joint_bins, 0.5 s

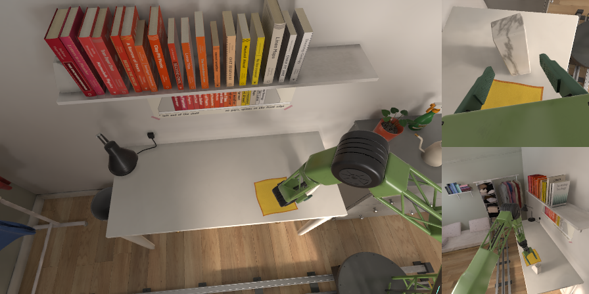R joints -13 63 108 -53 50 -10, 743 10 875, -21 -67 -71, -96 29 0, 92. Torso joints 845. Base. Camera 759 619 2093, 34 -37 -87, -75 -66 -2

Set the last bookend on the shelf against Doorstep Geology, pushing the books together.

140 142 132 106 118 147 225 128 128 128 128
